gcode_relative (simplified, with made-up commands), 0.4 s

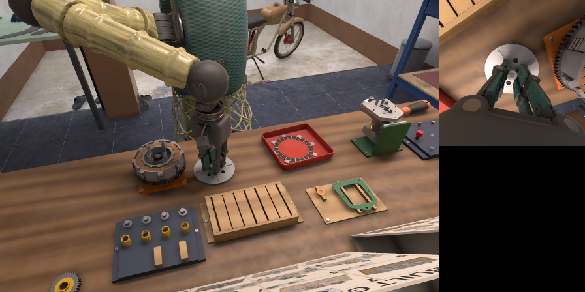R 760 -190 29, -1 0 -100, -73 -69 0, 19. Base. Camera 1266 -307 529, -73 19 -65, 29 96 -4

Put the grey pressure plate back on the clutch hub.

G91 G1 X-0.9 Y-1.1 Z61.2 A0.0 B0.0 C0.0 S9.2
